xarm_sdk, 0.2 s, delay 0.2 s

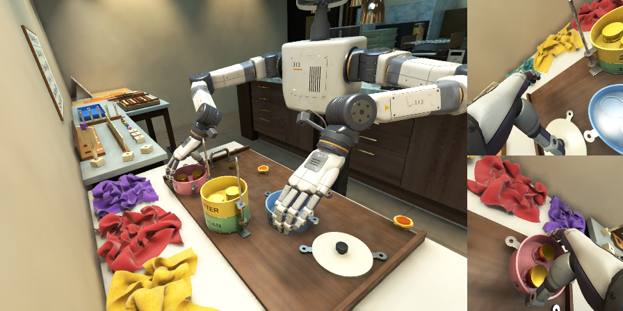R 647 -144 57, 0 0 -100, 92 -38 0, 96, tips 16 -22 118, 22 116 119, 4 115 121, -13 111 119, -28 104 103. L 646 325 136, 0 1 -100, -99 16 0, 96, tips 15 30 113, 21 -123 113, 4 -124 114, -12 -124 110, -29 -118 91. Base. Camera 1019 556 488, -58 -69 -43, -73 68 -10
right.set_servo_cartesian([646.9, -143.5, 57.5, -179.9, 0.3, 67.5])
right.set_gripper_position(850)
right.move_thumb(16.1, -22.4, 117.8)
right.move_index(21.5, 115.6, 119.3)
right.move_middle(3.9, 114.6, 121.4)
right.move_ring(-12.9, 111.3, 119.5)
right.move_little(-27.7, 103.7, 102.6)
left.set_servo_cartesian([646.5, 325.4, 136.0, -179.9, 0.6, -99.0])
left.set_gripper_position(850)
left.move_thumb(15.2, 30.1, 112.8)
left.move_index(21.1, -122.8, 112.9)
left.move_middle(4.4, -124.1, 113.8)
left.move_ring(-12.1, -124.2, 110.5)
left.move_little(-28.6, -118.4, 91.0)
base.move(0.0, 0.0, 0.0)

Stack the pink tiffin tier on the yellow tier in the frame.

right.set_servo_cartesian([648.1, -140.3, 134.2, -180.0, 0.3, 67.4])
right.move_thumb(13.1, -8.4, 121.8)
right.move_index(20.4, 100.9, 124.9)
right.move_middle(4.1, 106.0, 123.4)
right.move_ring(-11.8, 107.4, 120.7)
right.move_little(-27.7, 103.7, 102.7)
left.set_servo_cartesian([646.0, 325.6, 136.5, -179.8, 0.6, -99.0])
left.move_thumb(15.2, 30.2, 112.7)
left.move_index(21.0, -123.0, 112.6)
left.move_middle(4.4, -123.9, 113.9)
left.move_ring(-12.3, -124.4, 110.2)
left.move_little(-28.7, -119.2, 90.0)
